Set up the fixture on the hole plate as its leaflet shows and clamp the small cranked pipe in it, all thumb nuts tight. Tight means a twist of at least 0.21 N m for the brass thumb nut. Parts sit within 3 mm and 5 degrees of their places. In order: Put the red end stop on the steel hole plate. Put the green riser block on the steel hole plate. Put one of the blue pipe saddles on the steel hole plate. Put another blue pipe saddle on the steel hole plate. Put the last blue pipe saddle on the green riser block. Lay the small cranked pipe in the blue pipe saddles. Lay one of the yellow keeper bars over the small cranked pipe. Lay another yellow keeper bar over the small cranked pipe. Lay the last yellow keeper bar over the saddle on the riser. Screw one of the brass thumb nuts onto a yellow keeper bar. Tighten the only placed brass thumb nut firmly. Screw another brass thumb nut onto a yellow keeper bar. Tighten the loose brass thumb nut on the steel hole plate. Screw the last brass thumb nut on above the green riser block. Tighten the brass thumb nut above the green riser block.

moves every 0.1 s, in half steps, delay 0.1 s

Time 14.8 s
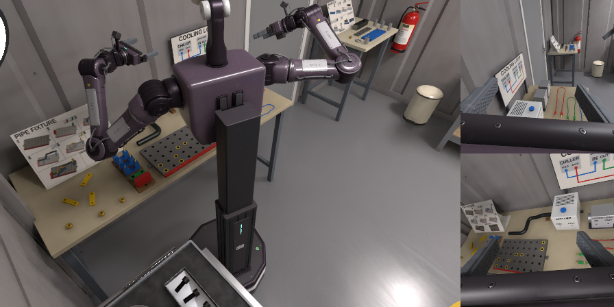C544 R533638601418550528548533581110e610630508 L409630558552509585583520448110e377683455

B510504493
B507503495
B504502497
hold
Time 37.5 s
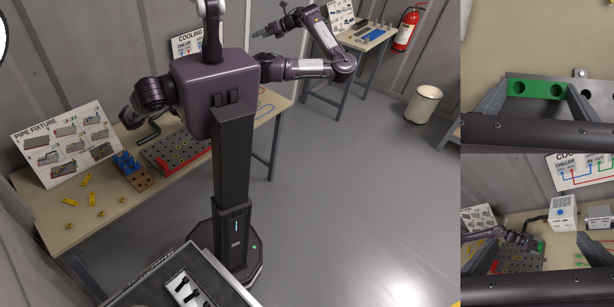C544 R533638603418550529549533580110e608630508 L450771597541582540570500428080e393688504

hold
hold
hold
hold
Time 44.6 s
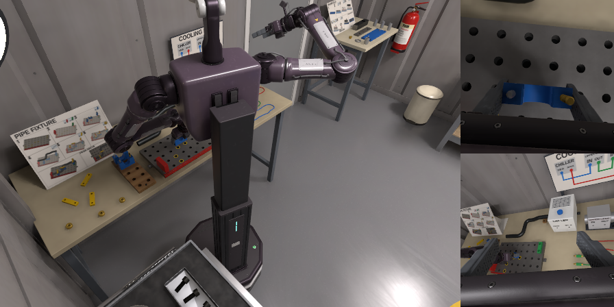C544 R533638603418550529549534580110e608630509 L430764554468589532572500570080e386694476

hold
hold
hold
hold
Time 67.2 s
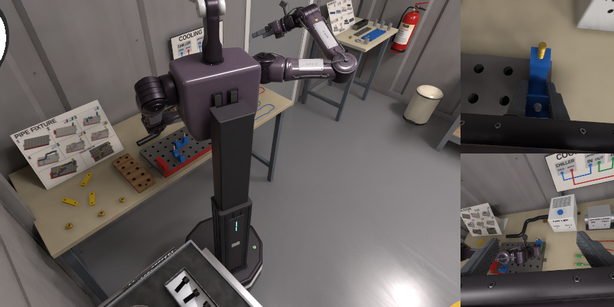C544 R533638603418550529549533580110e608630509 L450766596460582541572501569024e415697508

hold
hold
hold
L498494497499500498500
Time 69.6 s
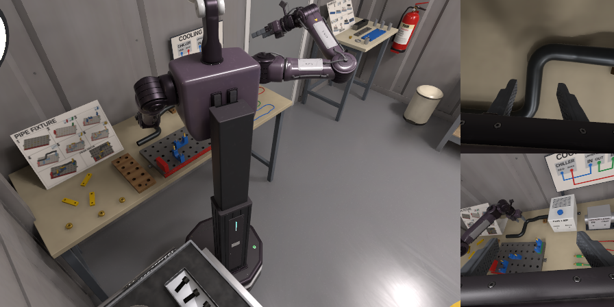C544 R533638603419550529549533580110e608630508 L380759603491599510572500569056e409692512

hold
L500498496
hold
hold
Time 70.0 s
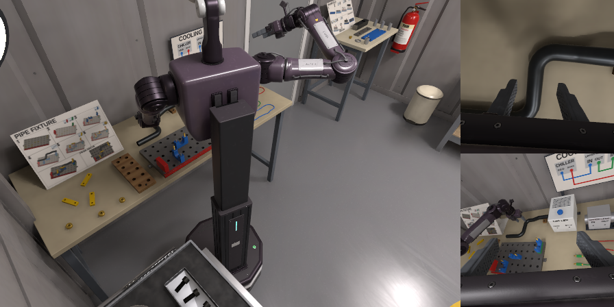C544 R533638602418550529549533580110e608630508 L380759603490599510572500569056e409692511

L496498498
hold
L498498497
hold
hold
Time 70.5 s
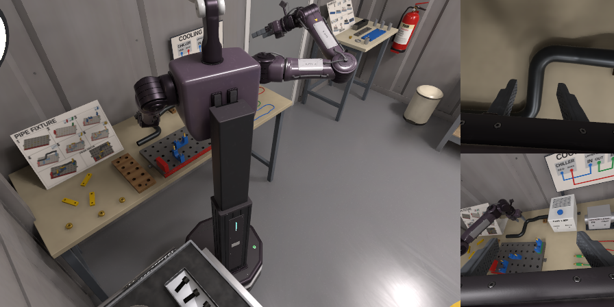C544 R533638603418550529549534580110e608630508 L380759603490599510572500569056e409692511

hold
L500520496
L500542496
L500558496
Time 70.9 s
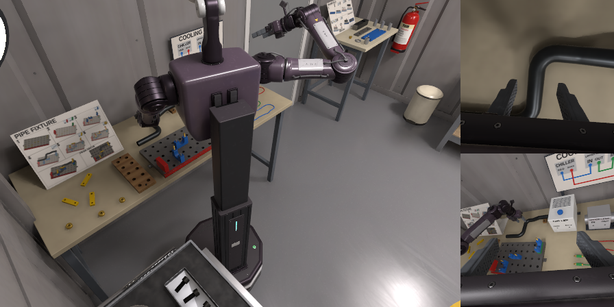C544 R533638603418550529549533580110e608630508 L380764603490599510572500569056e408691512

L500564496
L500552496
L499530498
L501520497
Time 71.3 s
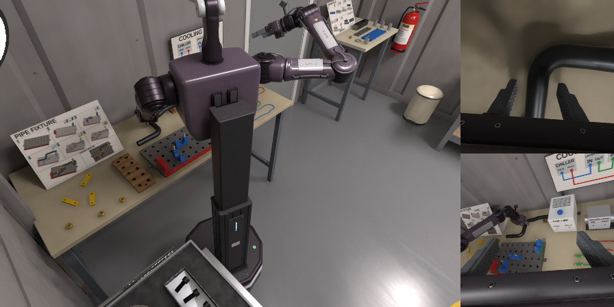C544 R533638603418550529549533580110e608630508 L379775603490599510572500570056e408688516

L501514494
L500508496
L500500496
hold
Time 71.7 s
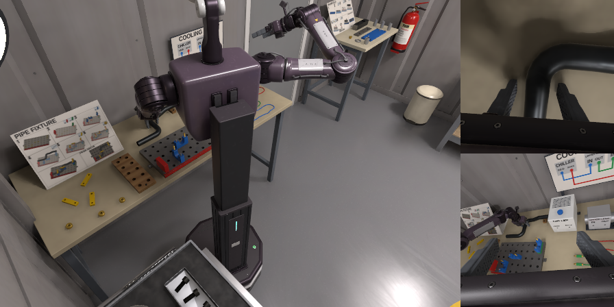C544 R533638603418550529549533580110e608630508 L380778603490599510572500569056e408687518

L500498496500500500467
hold
hold
hold
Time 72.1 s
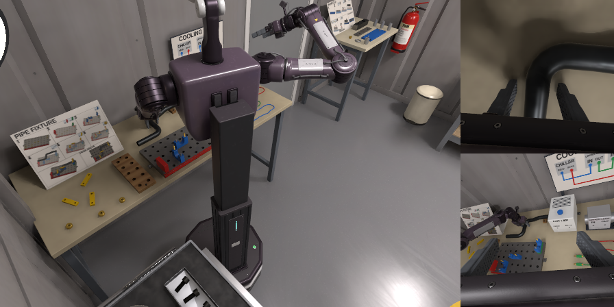C544 R533638603418550529549533580110e608630508 L380778603490599510572500569056e408687518

hold
hold
hold
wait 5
L501496494
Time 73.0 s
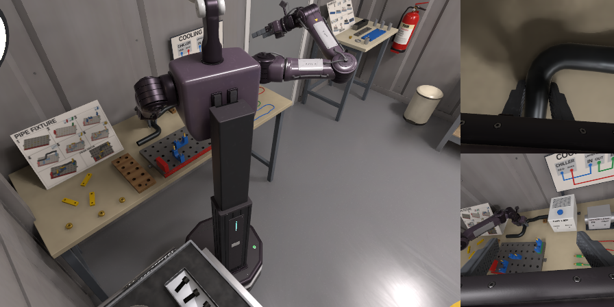C544 R533638603418550529549533580110e608630508 L380778603490599510572500569032e408687518

hold
hold
hold
L506478491
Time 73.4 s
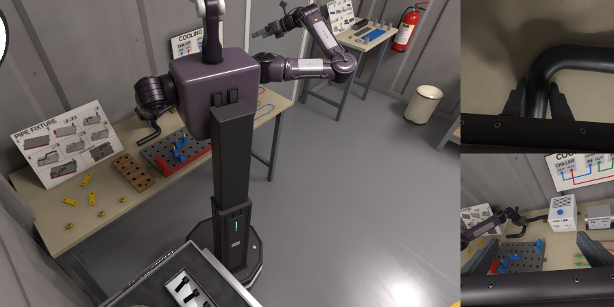C544 R533638603418550529549534580110e608630508 L380778603490599510572500569032e408687517

L515458483
L531440471
L545432455
L553436442
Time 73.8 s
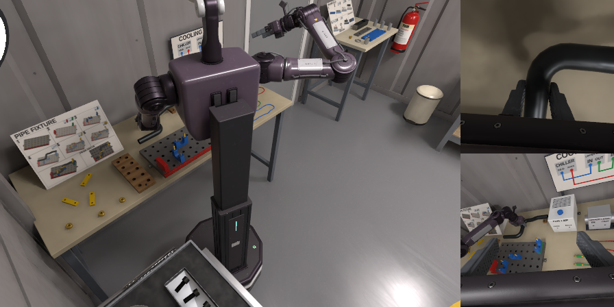C544 R533638603418550529549534580110e608630508 L385769598490599509572501569032e409695508

L558444439
L563452438
L564456440
L564460437
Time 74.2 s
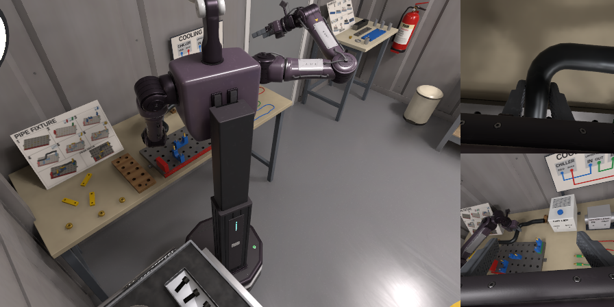C544 R533638603418550529549534580110e608630508 L400756583490599510572501569032e420706489

L568462435
L569466434
L569468434e531510437
L568474432
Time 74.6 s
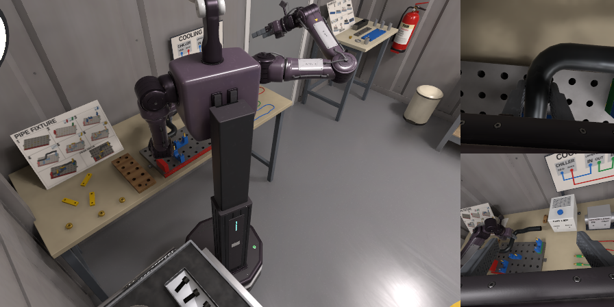C544 R533638603418550529549534580110e608630509 L413750570489599510572501569032e427709479

L564484437
L550498452
L532508468
L516506485
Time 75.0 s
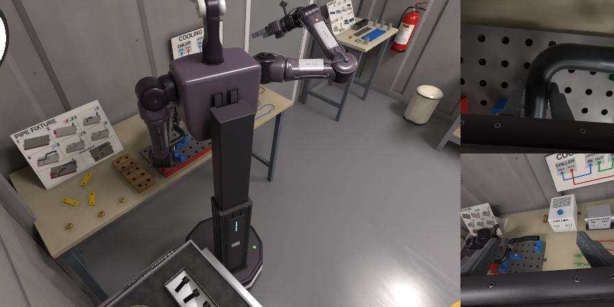C544 R533638602418550529549533580110e608630509 L426749558489599510572501569032e429710465

hold
hold
L501496497
L501498497
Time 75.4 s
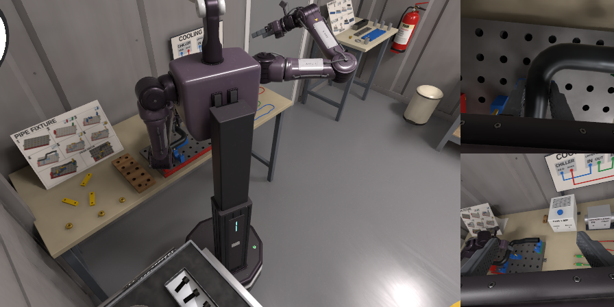C544 R533638603418550529549534580110e608630509 L427750558490599509572501569032e429710464

L502508499503500498500
L503522501
L502532499
L499536498
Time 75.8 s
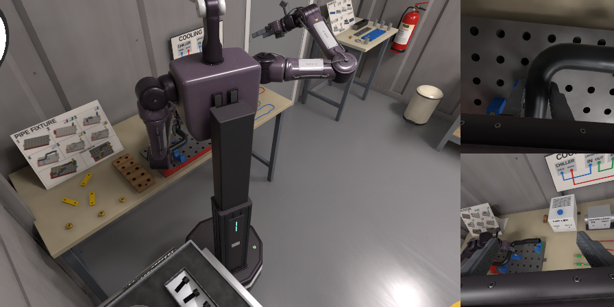C544 R533638603418550529549533580110e608630509 L427755558490599510572500569032e427710463

L499536498
L501532497
L500526496
L498522494
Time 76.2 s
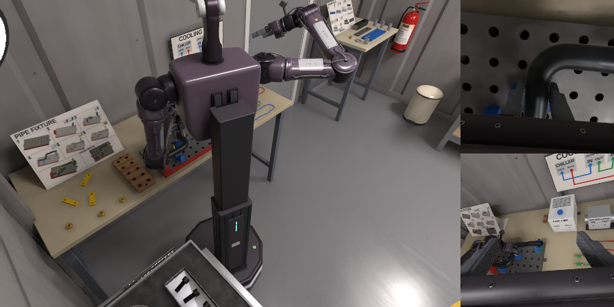C544 R533638603418550529549534580110e608630509 L427762558490599510572500569032e424710463

L500518496
L498516497
L499514498
L501510497
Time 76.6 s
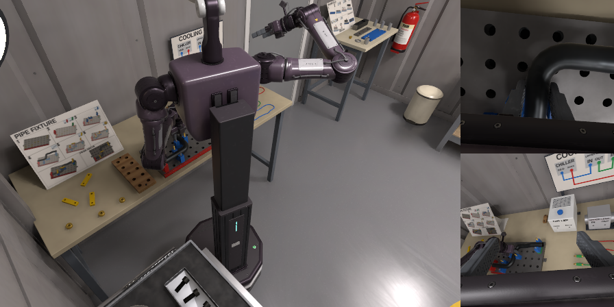C544 R533638603418550529549533580110e608630509 L427768558490599510572500569032e421709463

L501502497
hold
hold
L501500497502500499524
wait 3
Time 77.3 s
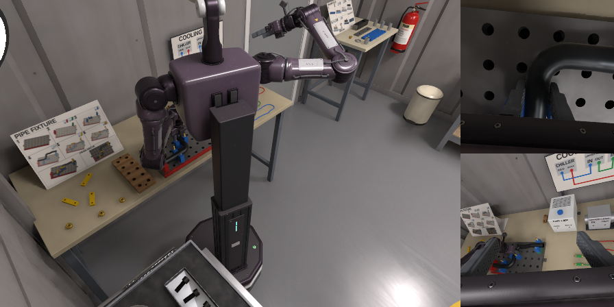C544 R533638603418550529549533580110e608630509 L427769558490599510572500569032e421709463

hold
hold
hold
hold
L498486497
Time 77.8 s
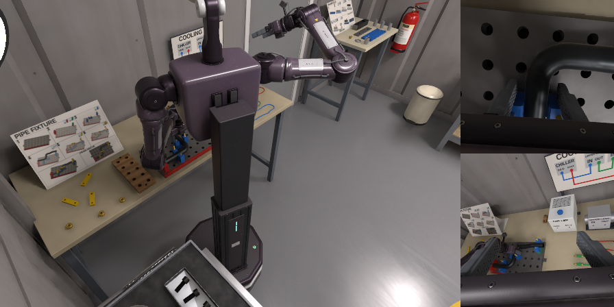C544 R533638603418550529549534580110e608630509 L427769558491599511572499569056e421709463

L498462497
L488438493501492502500
L471426485502478503500
L449434473505468504500
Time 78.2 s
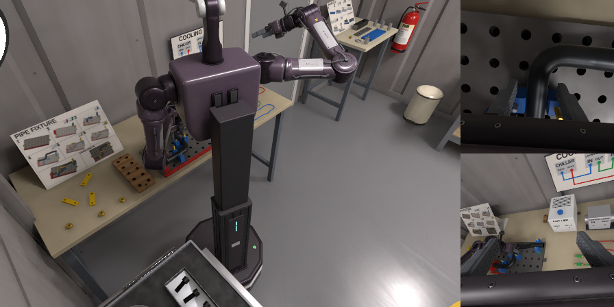C544 R533638603418550529549534580110e608630509 L425759557489599511569499573056e425709461

L427454461504464507500
L413472453503464508540
L411482450504464507540
L410488448504464510540
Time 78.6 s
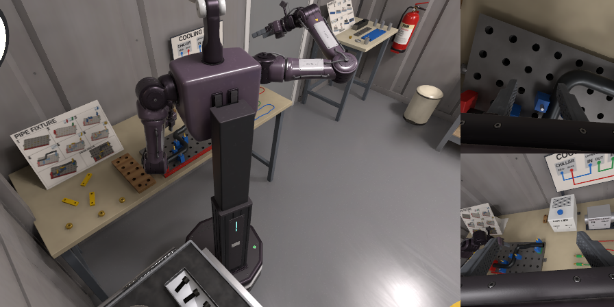C544 R533638603418550529549533580110e608630509 L409749549482598510546499589056e424708453

L412492447504466510540
L412496445503466508540
L416500442501464509531
L415502441501464509500
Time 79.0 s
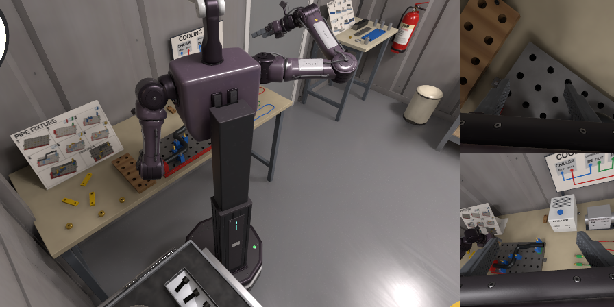C544 R533638603418550529549533580110e608630509 L389748537474596507521499598091e421706445

L413502439500466507500
L417504437498466508500
L419506436499466510500
L420508435499464510500
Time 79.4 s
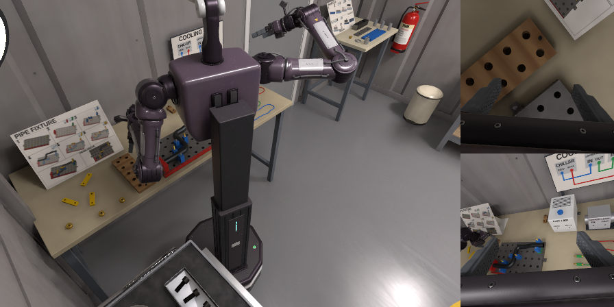C544 R533638603418550529549534580110e608630509 L370749524467594498494500600100e420704440

L421508432498464508500
L424508430498466508500
L426510429498466508500
L428510428495464508500
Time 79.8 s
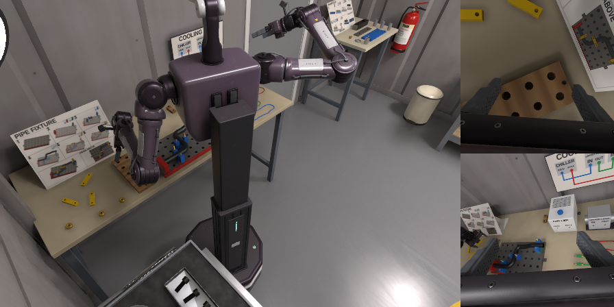C544 R533638603418550529549533580110e608630509 L353751509463592488467499594100e418702437

L429510427495464508500
L430512424495466508500
L432514423495466508500
L434512423495464508500
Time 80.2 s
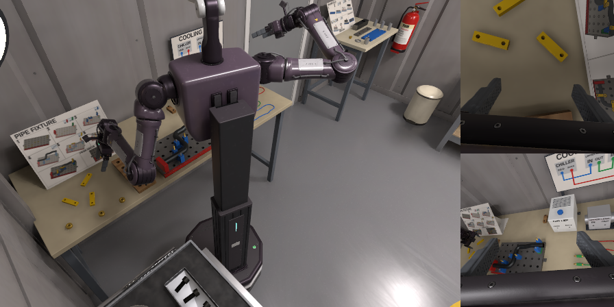C544 R533638603418550529549533580110e608630509 L337754493463589474442500582100e414701437

L438512421494464506500
L441514419494466506500
L443514418494466506500
L444516417493466504500
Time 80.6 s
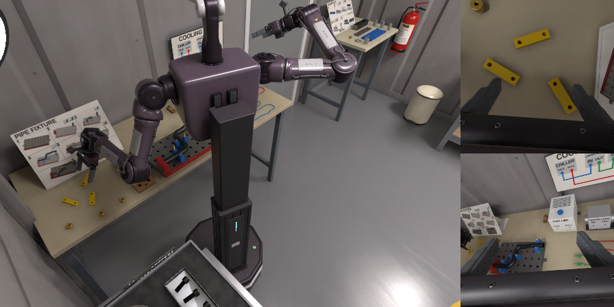C544 R533638603418550529549533580110e608630509 L323757475468586461422500563100e408700438

L447516417493466504500
L454514425493466504500
L466510439493464504500
L482506461495474503500
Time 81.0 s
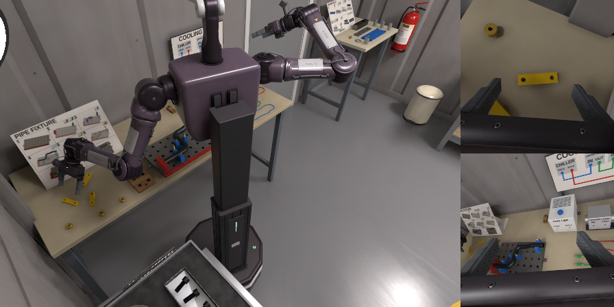C544 R533638602418550529549533580110e608630509 L312761460476584451410500543100e401698441

L494500483497488502500
hold
hold
hold
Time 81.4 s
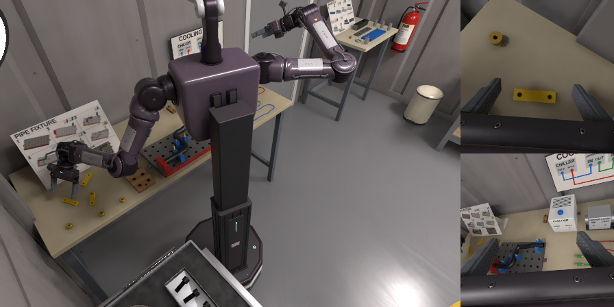C544 R533638602419550529549533580110e608630509 L310761455482582446405499531100e398697443

L502500499
hold
L501502502
hold
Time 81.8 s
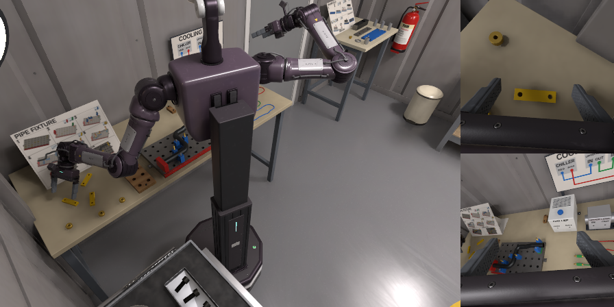C544 R533638602419550529549533580110e608630509 L310762455482582446405499531100e398697443

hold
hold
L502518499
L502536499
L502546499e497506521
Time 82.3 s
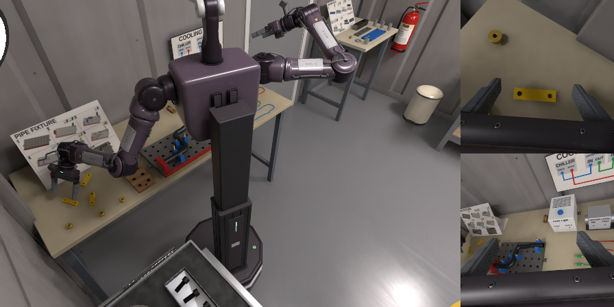C544 R533638602418550529549533580110e608630509 L310763455482582446405499531100e397697443

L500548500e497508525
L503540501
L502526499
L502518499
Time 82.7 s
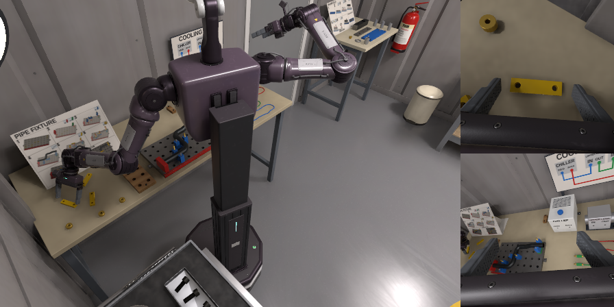C544 R533638603419550529549533580110e608630509 L310774455482582445405500531100e396698448

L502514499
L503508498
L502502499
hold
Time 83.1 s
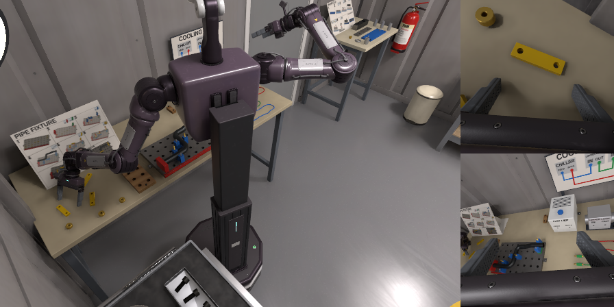C544 R533638602419550529549533580110e608630509 L310777455482582446405499531100e396698449

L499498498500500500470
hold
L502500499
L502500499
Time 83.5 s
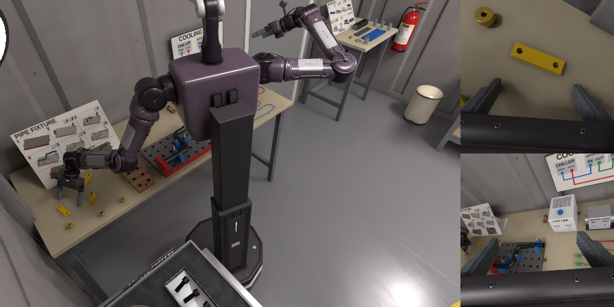C544 R533638602419550529549533580110e608630509 L310777455482582445405500531100e396698449

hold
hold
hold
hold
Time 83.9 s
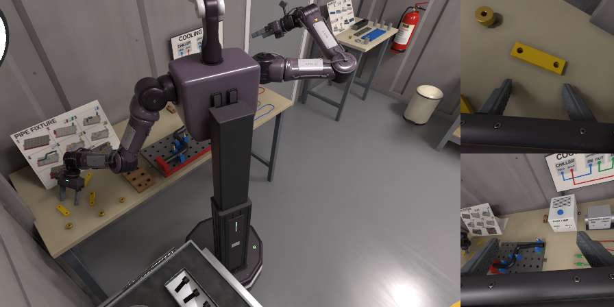C544 R533638602419550529549533580110e608630509 L310777455482582446405499531070e396698449

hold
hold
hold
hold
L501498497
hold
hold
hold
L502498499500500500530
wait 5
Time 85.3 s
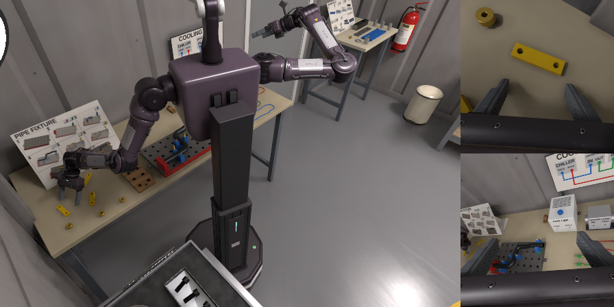C544 R533638602419550529549533580110e608630509 L310777455482582445405500531093e396698449

hold
hold
L500490496500506500500
L495472489500518500500
L492454472500524500500
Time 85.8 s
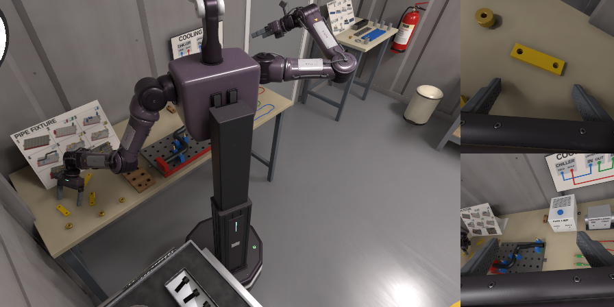C544 R533638603419550529549533580110e608630509 L310776455481582446406500533100e396698448

L489442453500526500500
L487446446500526500500
L488460455500526500500
L493476474500520500500
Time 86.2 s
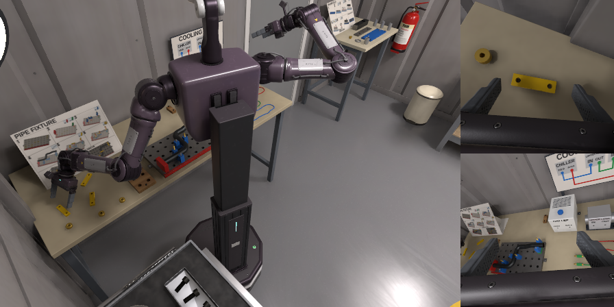C544 R533638602418550529549533580110e608630509 L307764445469582451415500553100e404697435

L498490489
hold
L499500498500500500500
L499500498
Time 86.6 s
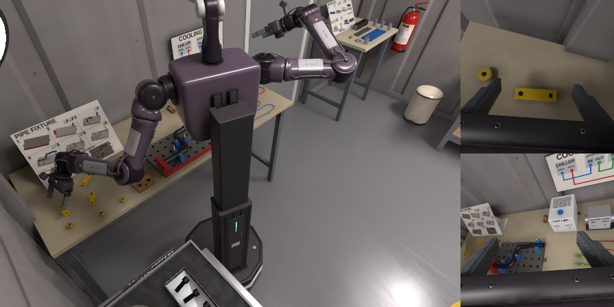C544 R533638603419550529549533580110e608630509 L306762443466582453419500558100e406696433

L501508497
L502526499
L500542500
L500550500
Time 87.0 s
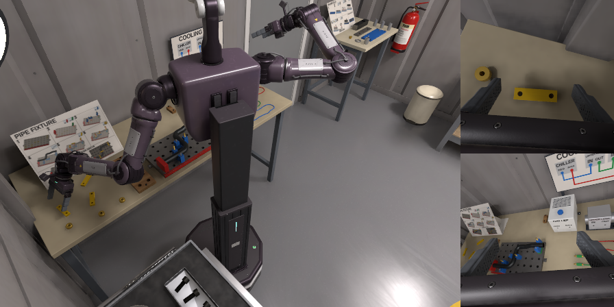C544 R533638602418550529549533580110e608630509 L306766443466582454419500558100e404696435

L502546499
L502530499
L501518497
L502516499
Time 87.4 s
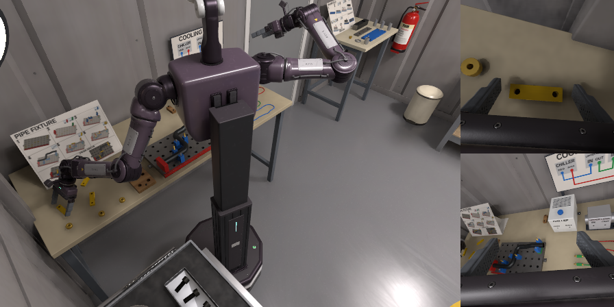C544 R533638603419550529549533580110e608630509 L306774443466582453419500558100e402697437

L502512499
hold
hold
L502500499500500500470
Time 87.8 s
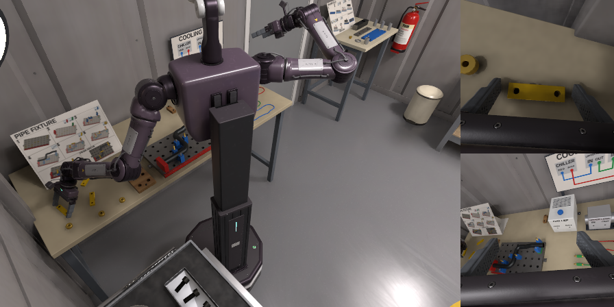C544 R533638603419550529549533580110e608630509 L306776444466582453419500558100e402697437

hold
hold
hold
hold
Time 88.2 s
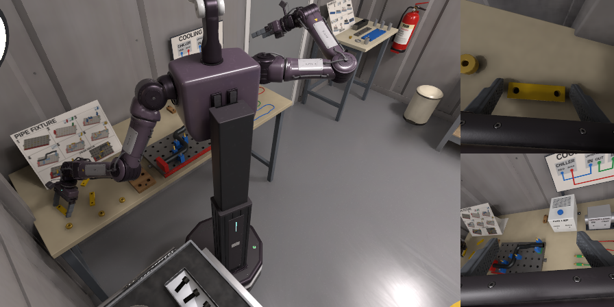C544 R533638603419550529549533580110e608630509 L306777444466582453419500558080e402697437

hold
hold
hold
L505482511500512500500
L512466530500524500500
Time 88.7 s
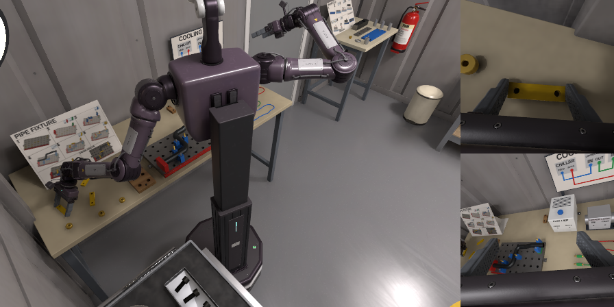C544 R532638603419550529549533580110e608630509 L306775445465582455421500562079e403697436

L525458553500528500500
L537460573500528500500
L546464582500528500500
L548468583500526500500
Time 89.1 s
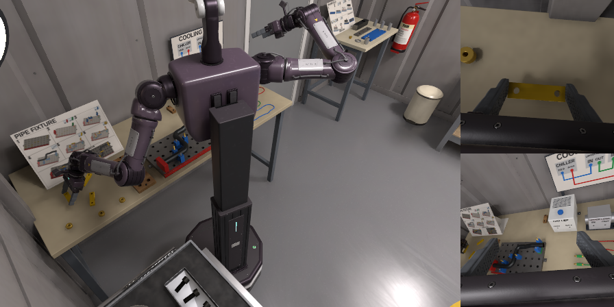C544 R533638602419550529549533580110e608630509 L314767460455582463436500577079e408695429

L551474584502528499500
L554476584502528499500
L557478582500528500500e499488487
L561478580500528500500
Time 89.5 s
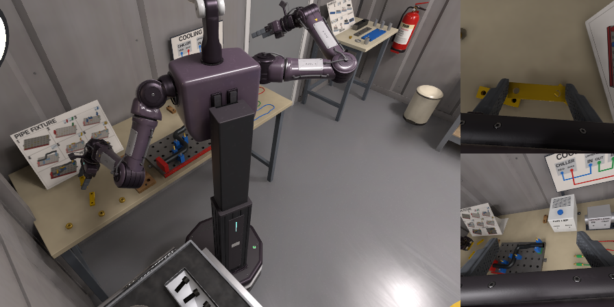C544 R533638603419550529549533580110e608630509 L326761479449582474454500589079e409692425

L564480578500528500500
L567482576500528500500
L569482575502528499500
L570484572502528499500
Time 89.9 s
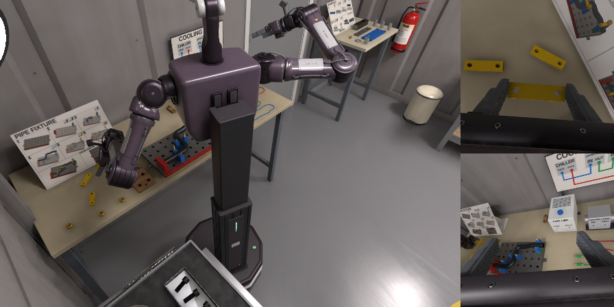C544 R533638603418550529549533580110e608630509 L342757497444582486475500597079e403687423

L573486570500528500500
L576486570500528500500
L577486569502528499500
L580486565502528499500
